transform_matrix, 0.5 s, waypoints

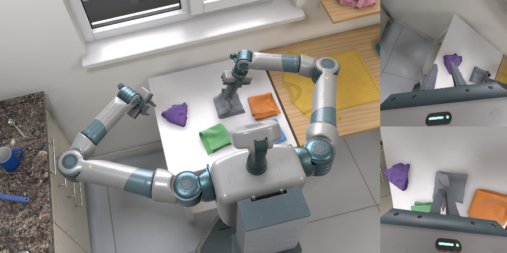R 614 -54 866, 1 29 -96, -4 -96 -29, 12. L 583 321 961, 34 -25 -91, 50 -77 40, 40. Base. Camera -530 254 2536, 52 -5 -85, -22 -97 -8
right matrix: 0.999 -0.039 0.012 0.614 -0.041 -0.956 0.290 -0.054 0.000 -0.290 -0.957 0.866; gripper: 0.012
left matrix: 0.794 0.504 0.340 0.583 0.592 -0.767 -0.246 0.321 0.137 0.396 -0.908 0.961; gripper: 0.040
base: 0.000 0.000 0.000

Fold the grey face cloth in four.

right matrix: 0.999 -0.036 0.017 0.614 -0.040 -0.927 0.373 -0.085 0.003 -0.373 -0.928 0.842; gripper: 0.009
left matrix: 0.790 0.508 0.343 0.583 0.597 -0.766 -0.240 0.321 0.140 0.395 -0.908 0.961
